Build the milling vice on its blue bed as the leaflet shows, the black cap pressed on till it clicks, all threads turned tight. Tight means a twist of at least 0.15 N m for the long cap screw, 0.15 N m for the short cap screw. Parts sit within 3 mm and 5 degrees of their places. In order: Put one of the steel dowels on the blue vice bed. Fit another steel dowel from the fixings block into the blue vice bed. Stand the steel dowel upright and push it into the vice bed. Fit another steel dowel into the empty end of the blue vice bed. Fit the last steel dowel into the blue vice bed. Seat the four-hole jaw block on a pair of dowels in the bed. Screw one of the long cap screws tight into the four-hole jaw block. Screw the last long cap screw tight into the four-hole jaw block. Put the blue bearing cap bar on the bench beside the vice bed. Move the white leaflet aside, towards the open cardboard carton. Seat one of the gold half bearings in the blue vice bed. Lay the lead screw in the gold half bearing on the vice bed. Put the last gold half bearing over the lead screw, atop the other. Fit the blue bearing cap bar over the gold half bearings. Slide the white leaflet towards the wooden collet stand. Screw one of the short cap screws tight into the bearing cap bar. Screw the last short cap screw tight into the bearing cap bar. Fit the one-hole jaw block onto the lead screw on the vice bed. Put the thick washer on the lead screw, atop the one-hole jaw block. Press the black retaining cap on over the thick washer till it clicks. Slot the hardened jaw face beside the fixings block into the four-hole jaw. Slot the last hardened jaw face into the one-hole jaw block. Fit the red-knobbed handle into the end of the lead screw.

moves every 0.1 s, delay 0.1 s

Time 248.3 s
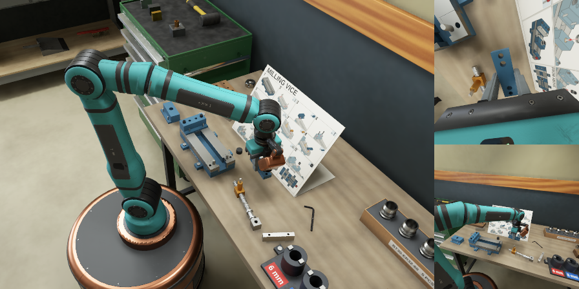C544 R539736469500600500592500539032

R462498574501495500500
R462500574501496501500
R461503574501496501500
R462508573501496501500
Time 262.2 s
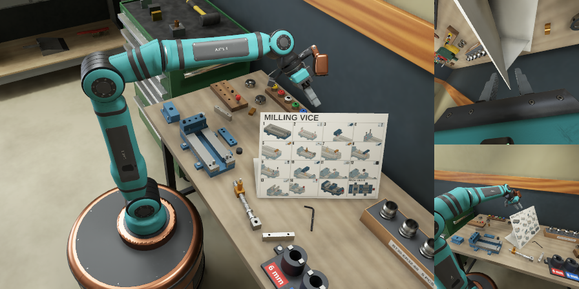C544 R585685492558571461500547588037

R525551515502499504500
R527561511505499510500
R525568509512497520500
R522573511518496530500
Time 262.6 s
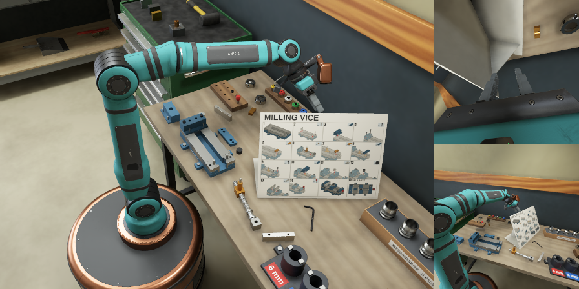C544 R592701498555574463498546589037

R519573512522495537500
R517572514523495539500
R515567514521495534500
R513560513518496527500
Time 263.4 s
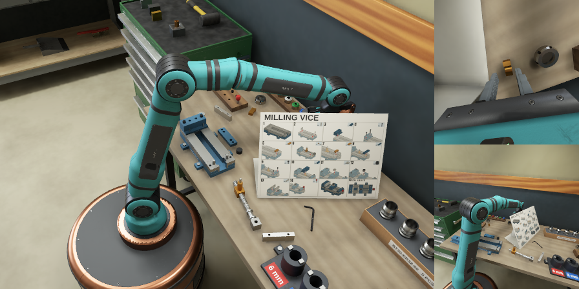C544 R604743506500600500475500597037

hold
hold
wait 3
R498498501
hold
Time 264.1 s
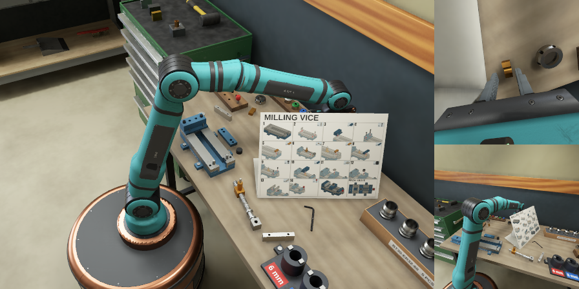C544 R605746506500600500475500597037

hold
hold
hold
R499505501
R499512502
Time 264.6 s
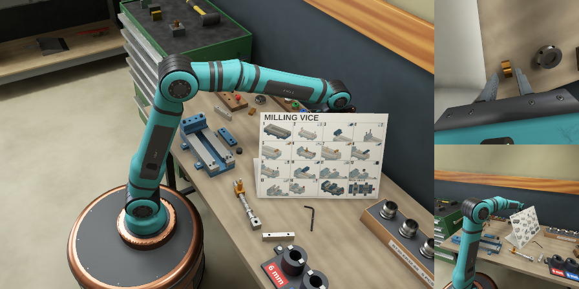C544 R604746506500600500475500597037

R499518502
R499520501
R499515500
R499509500
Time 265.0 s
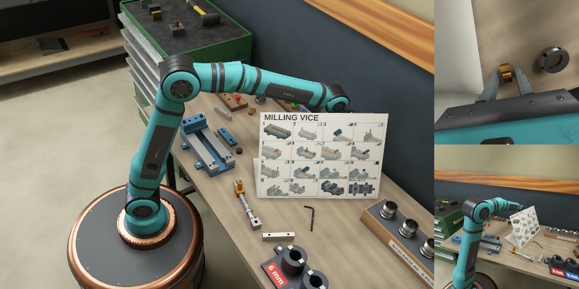C544 R605752506500600500475500597037

hold
hold
hold
R499499500500500500463
hold
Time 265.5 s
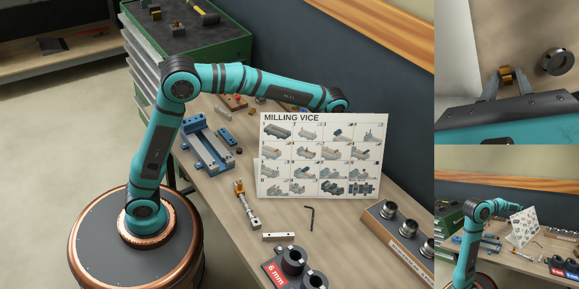C544 R605753506500600500475500597037

hold
hold
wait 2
R496489502
R491480504
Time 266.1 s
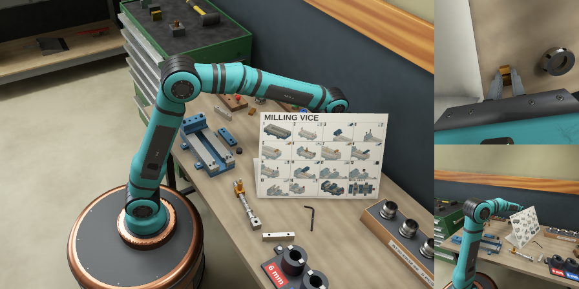C544 R605753506500600500475500597019

R475470506
R457466507500499500500
R438467506500497499500
R426471503499495499500
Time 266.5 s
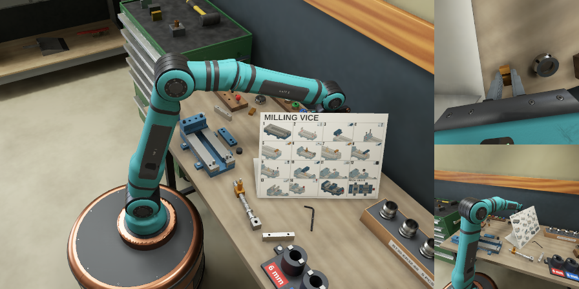C544 R598746508500600500475500597019

R420477499499493499500
R418482496499493499500
R418485491499492499500
R417488488499491499500
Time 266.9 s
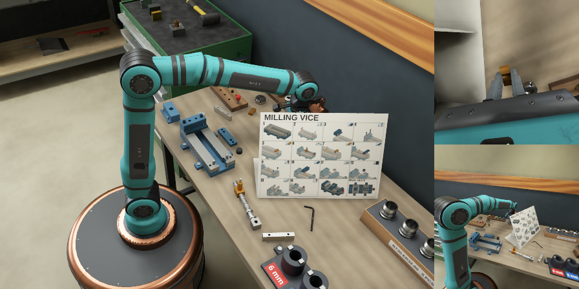C544 R573738508502600499469501595019

R417489484499491499500
R418491481499491499500
R419491476500492498500
R421493472500492499500
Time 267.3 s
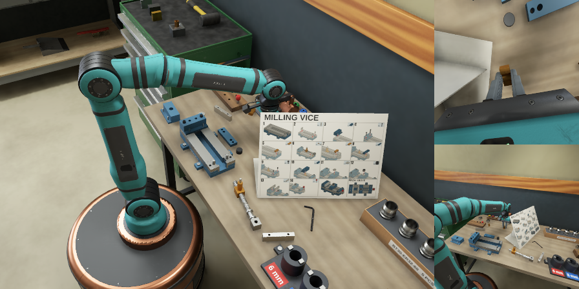C544 R546735504504600498459503591019

R423494466500493499500
R428496460
R437500454499497500500
R449504453499499500500
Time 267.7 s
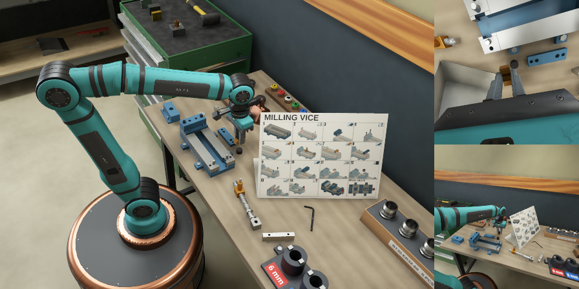C544 R520733494506600499452503588019

R464508461
R478509472
R490506484
hold
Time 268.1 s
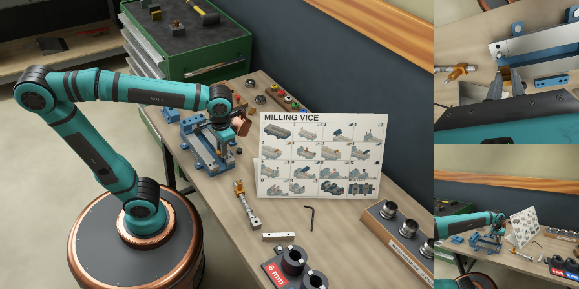C544 R506735481506600499451504587019

hold
R500499499
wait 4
R500500499
hold
hold
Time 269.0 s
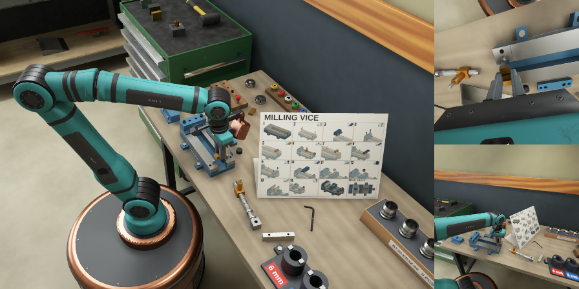C544 R505736479506600498451504587019

hold
R499501499
R499503499500499501500
R499507499
R500510499
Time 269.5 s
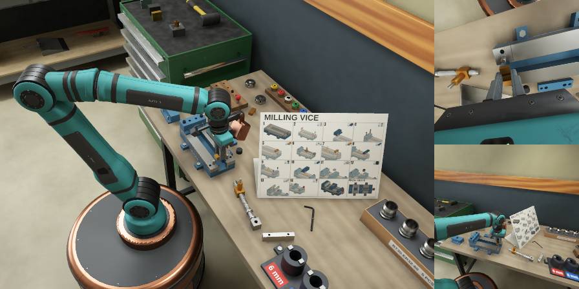C544 R505737479505600498451504587019

R500511499500500500500
R501510499
R501508499
R501506500
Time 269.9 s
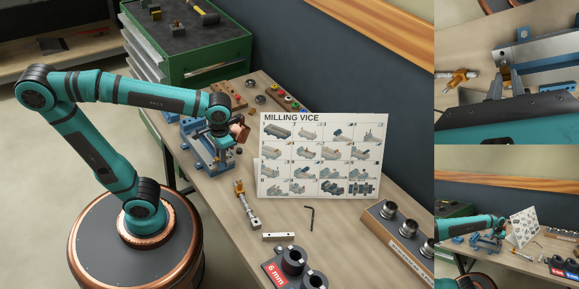C544 R505740479505600498450504587019

R499504501
hold
R497501501
hold
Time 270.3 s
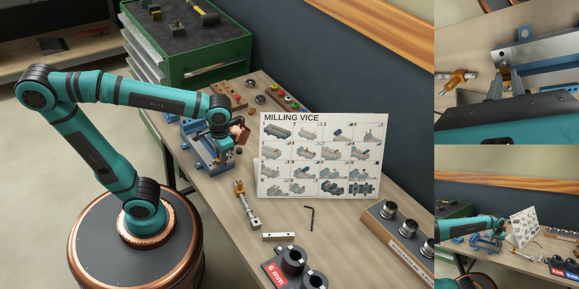C544 R506742479505600498450504587019

R497500500
R497499499
R497499498
hold
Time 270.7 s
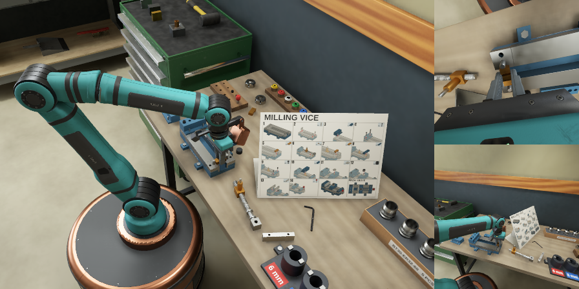C544 R505742479505600498451504587019

R498500498
R499501499
hold
hold
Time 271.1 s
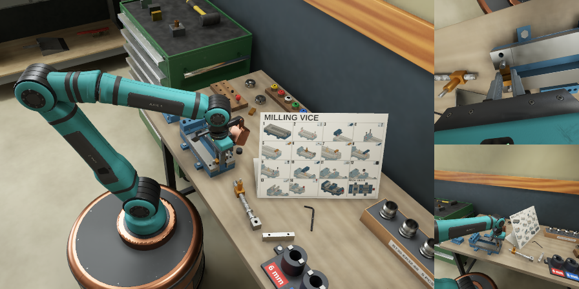C544 R505743479505600499451504587019

hold
hold
R499505499500500502500
R499510499501500503500
R499514499501500504500
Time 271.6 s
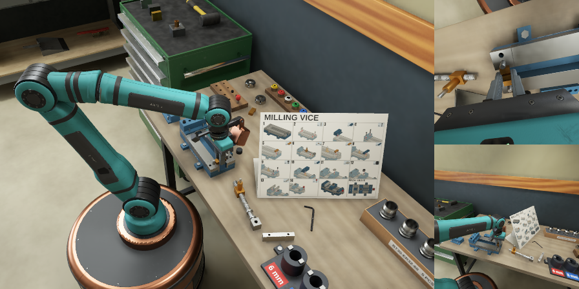C544 R505743479505600498450504587019

R499514499501500504500
R499512500
R499508500
R499505500500500501500
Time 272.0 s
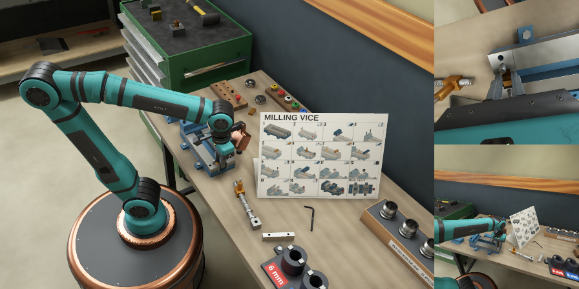C544 R505748479500600499450501587019

hold
hold
R500500499500500500510
R500499499500500500508
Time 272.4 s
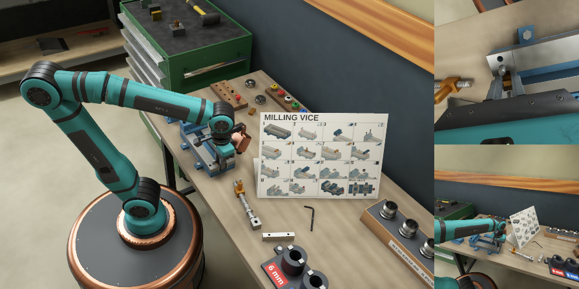C544 R505749479500600500450500587019

hold
hold
R499499500
hold
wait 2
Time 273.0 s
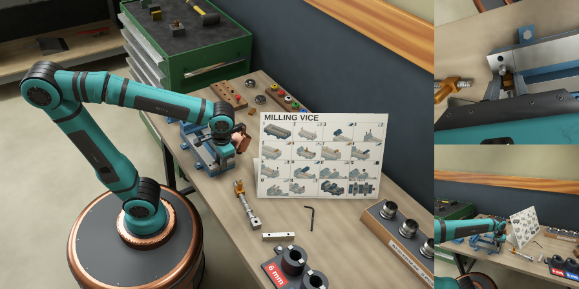C544 R505749479500600500450500587027

hold
R499489499
R499478501
R497466507
R495460517500502500500
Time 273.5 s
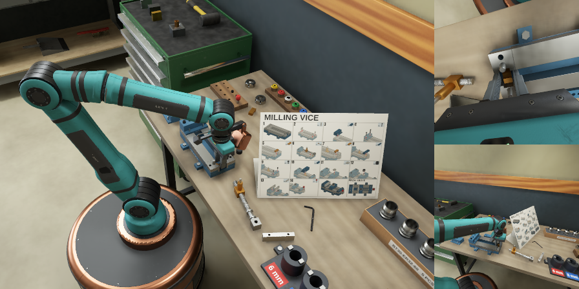C544 R505745479500600500450500587027

R494459534500510501500
R493461549500520501500
R494465561500531502500
R494470566500539502500
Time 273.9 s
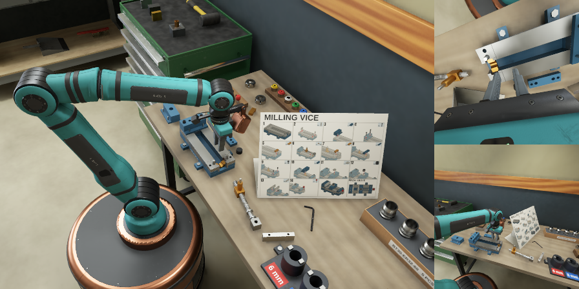C544 R504732490499600499462501593027

R494474567500545502500
R494477566500548501500
R494479562501551501509
R494480555502554501500
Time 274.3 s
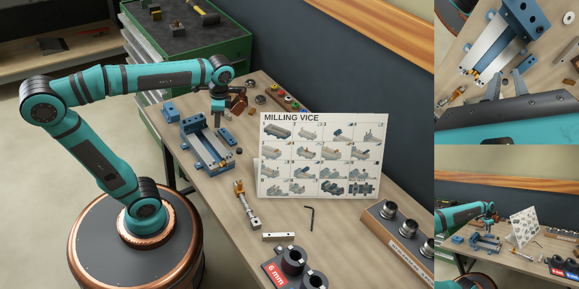C544 R502723512497600499512501599027

R496482540502556501500
R498486515502555501500
R500491488502555502500
R503495463502556501500
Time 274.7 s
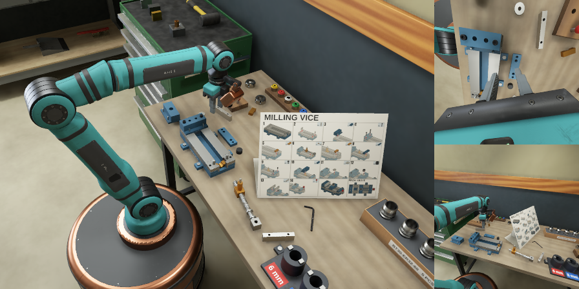C544 R501718524497600502568500573036

R505499446502559501500
R508502438502558501500
R509503435502557500500
R510504436502553500500
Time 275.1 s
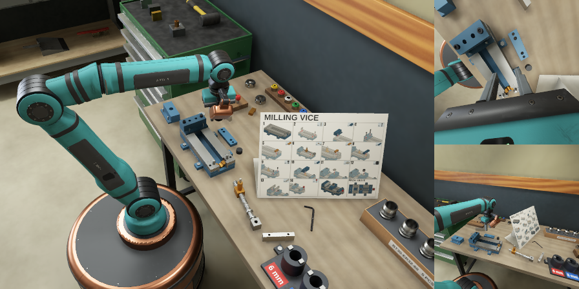C544 R503718507499600507599500516036

R510505437502550499500
R512506438503547499500
R513507437503545498500
R515508436504544497500
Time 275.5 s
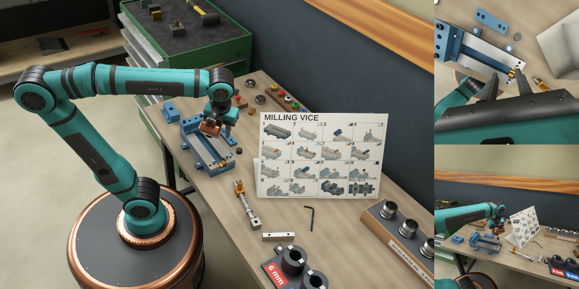C544 R507720486504599511591500459036

R518510433503543496500
R521512430503543496500
R524514431502541497500
R527517437501537497500
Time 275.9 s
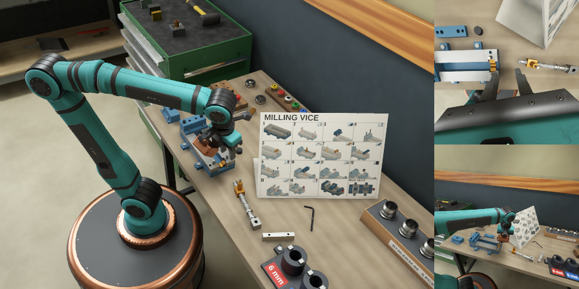C544 R513723465514598511560501420036

R526518454500527498500
R523518474499517499500
R515513489
hold
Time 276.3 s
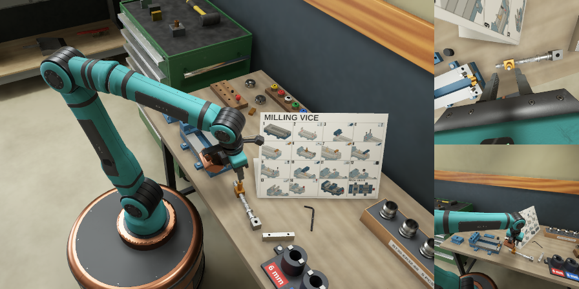C544 R521729450518598507534501406036

hold
R500500499500500499500
hold
hold
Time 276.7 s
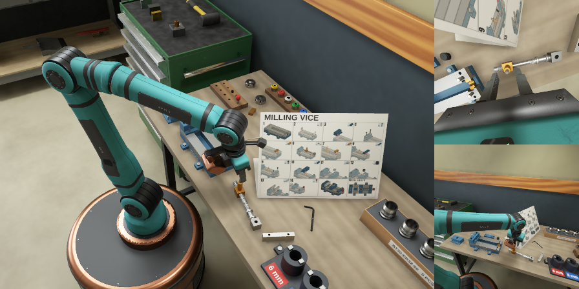C544 R522730450519598506532500405036

R499503500
R499508500
R499513500
R499516500
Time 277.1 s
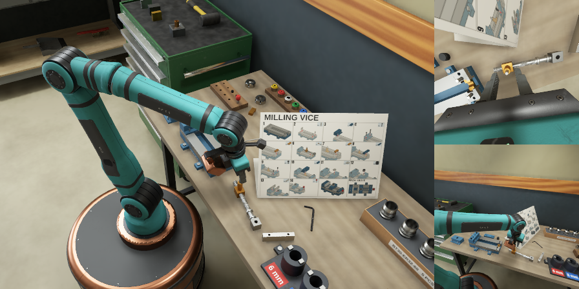C544 R522732450519598507532500405036

R499518500
R499518500
R499518499
R499518499
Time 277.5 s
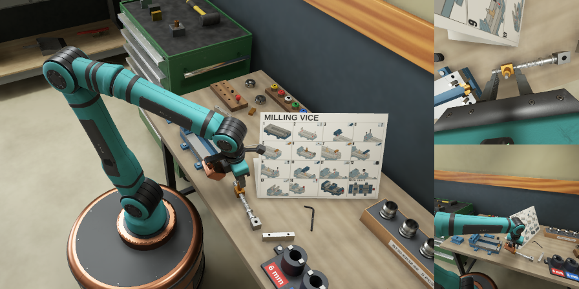C544 R522738450519598507533500405036

R499518499
R499517500
R499513500
R499509500
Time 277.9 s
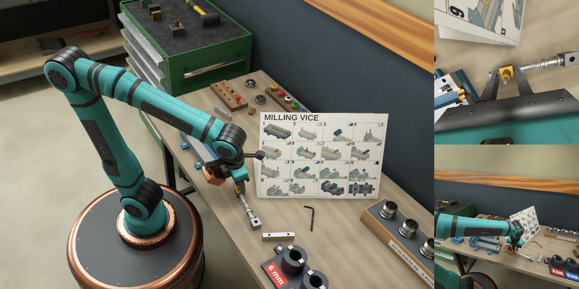C544 R522744450519598507533500405036

hold
hold
hold
R499499500500500500464
hold
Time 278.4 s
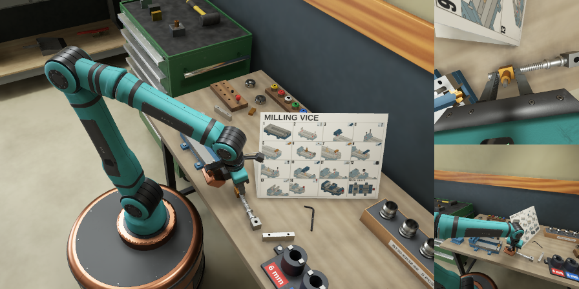C544 R522746450519598507533500405036

hold
hold
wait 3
R499491499
R499481500
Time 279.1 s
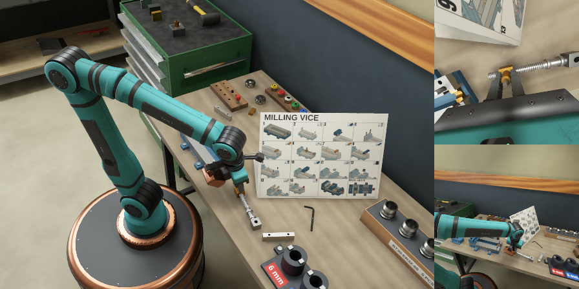C544 R522746450519598506533500405018

R497467505500499500500
R492457512499498500500
R484453525498496500500
R476457539498495500500
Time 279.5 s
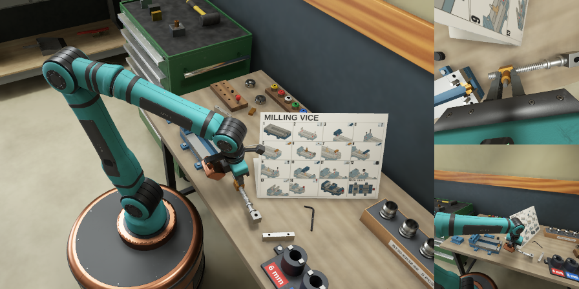C544 R521736452518598508533501406018

R469466552498494500500
R464476560499494500500
R463485562499493501500
R463490561499493501500
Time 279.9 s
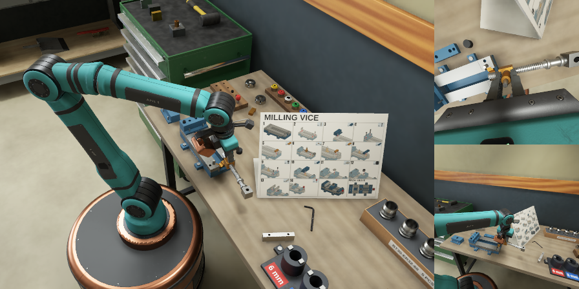C544 R511726469516598507539500408018

R465495558499494501500
R466498556499494500500
R468502552499495500500
R472505547500495500500
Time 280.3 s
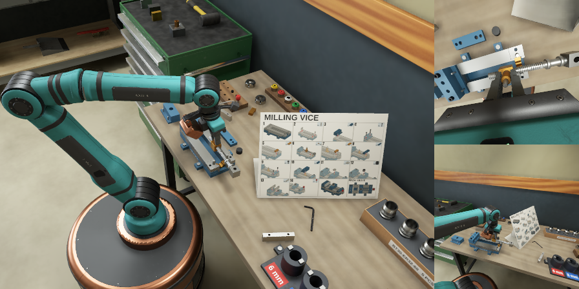C544 R500725489514599507545500411018

R478510537500496501500
R485514524
R492514513499498500500
hold
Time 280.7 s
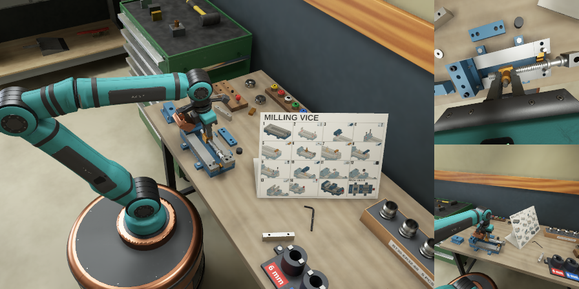C544 R493729501513599508549501413018

hold
hold
hold
R500499500
R500501500498501500500
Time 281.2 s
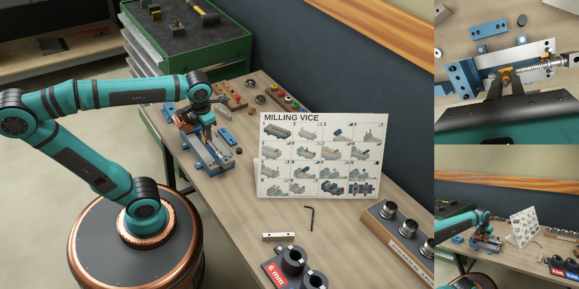C544 R493731502513599508549501413018

R500504500
R500505499
R499505499
R499504499
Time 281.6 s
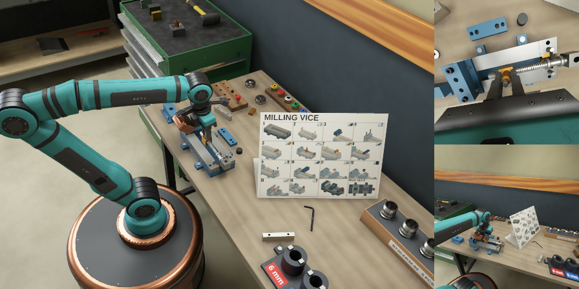C544 R493733502512599507549500413018

R500502500
R501501500
R502499501
R502499501
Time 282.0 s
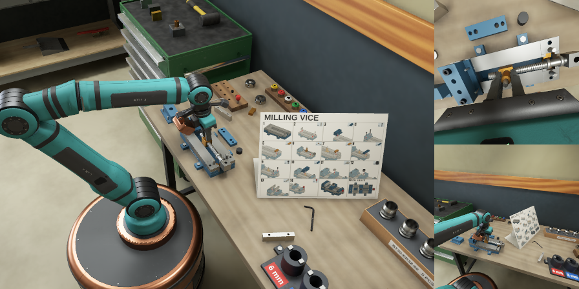C544 R493735502512599507549500413018

R501499500
R501500500
hold
hold
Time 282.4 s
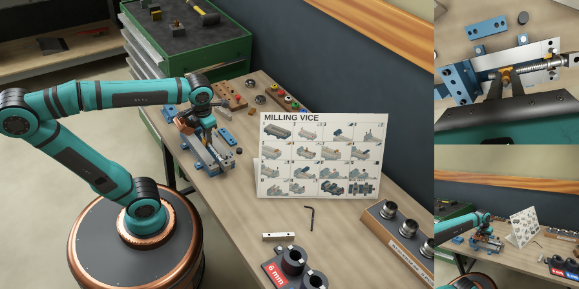C544 R493735502511599507549500413018

hold
R500502499500500497500
R499507499500500496500
R498511498501500495500
R498512498501500496500
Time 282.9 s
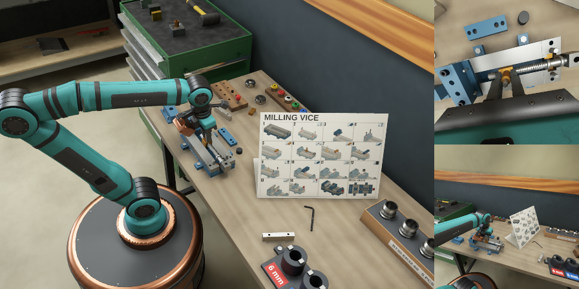C544 R493737502513599507549500413018

R499510499
R499507499
hold
R500500499499500499500
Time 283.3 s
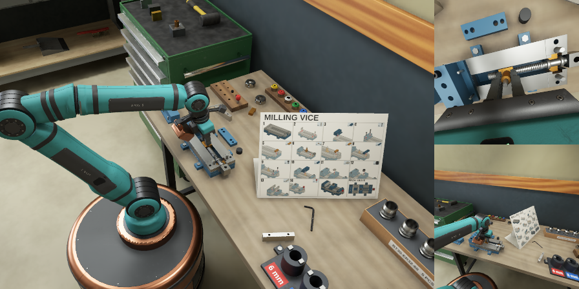C544 R493741502516598509549500413018

hold
hold
R500500499500500500510
hold
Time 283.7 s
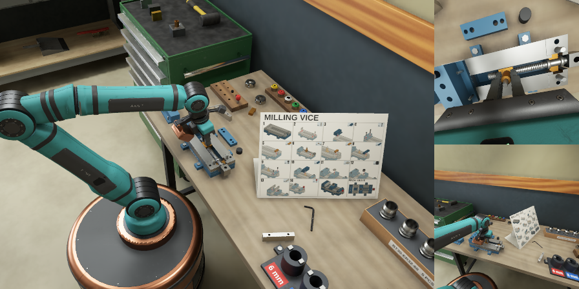C544 R493741502516598509549500413018

hold
hold
R500499500
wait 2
R500490499
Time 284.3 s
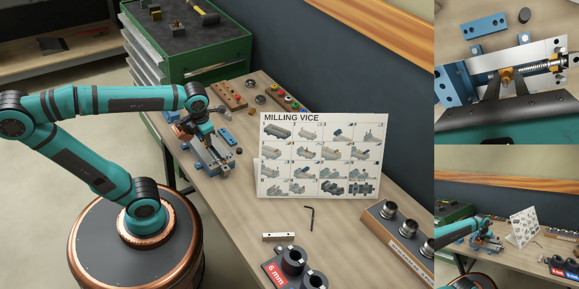C544 R493741502516598509549500413028

R500481499
R501474501
R505474504500499500500
R514480511499497501500
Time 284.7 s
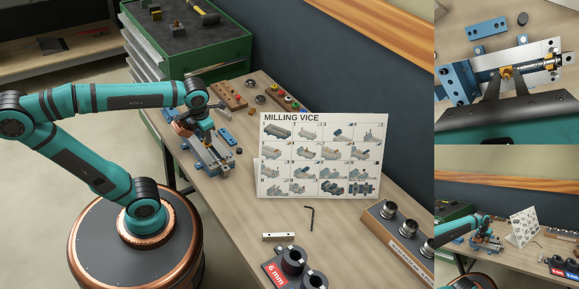C544 R493735502517598509549500413028

R526486521499495501500
R539492533498492503500
R548496543498489503500
R553498550498487504500
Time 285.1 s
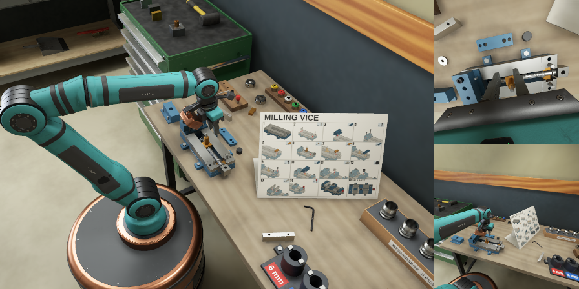C544 R502731509514599508554499416028

R553500553498486504508
R552501555497485504500
R550502557497484504500
R547503559497484503500
